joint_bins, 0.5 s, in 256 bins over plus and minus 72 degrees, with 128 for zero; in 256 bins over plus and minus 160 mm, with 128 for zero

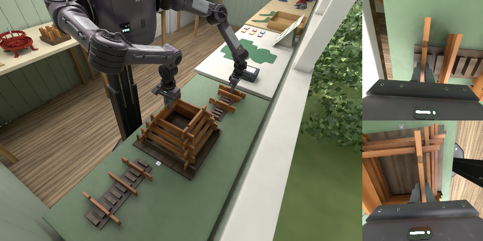R joints 86 5 -112 105 -69 -10 84, 325 32 209, 1 0 -100, -97 -24 -1, 13. L joints 57 61 -120 45 -32 24 -74, 358 625 37, 0 0 -100, 24 -97 0, 9. Torso joints 930. Base. Camera 854 -426 850, -47 50 -73, 69 72 5

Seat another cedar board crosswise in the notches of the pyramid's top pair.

130 129 130 131 126 130 130 52 132 132 128 134 125 126 126 1 128 128 128 128
